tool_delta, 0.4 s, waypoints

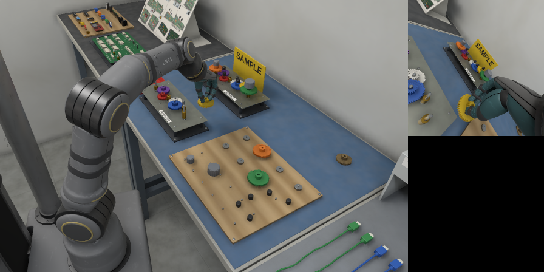R 12 559 854, 0 100 0, 71 0 70, 9, tips 13 28 105, 20 49 105, 6 50 106. Base. Camera 669, 1 64 77, 100 -1 0

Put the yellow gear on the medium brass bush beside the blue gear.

R571474506500500500491t500509497i500498499m500494497 B500500500
